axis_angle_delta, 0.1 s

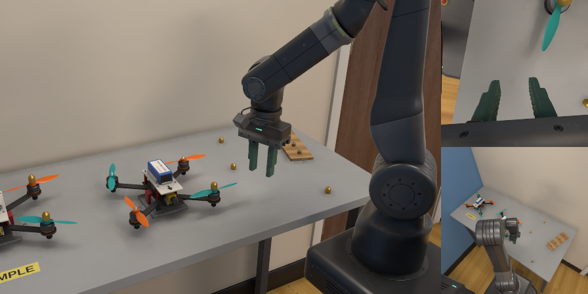R 346 116 99, 0 1 -100, 95 33 0, 36. Camera -379 734 624, 74 -51 -45, -56 -83 3

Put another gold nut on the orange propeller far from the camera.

position: -1.2 -4.1 -0.6; rotation: -0.01 -0.02 1.00 21.0
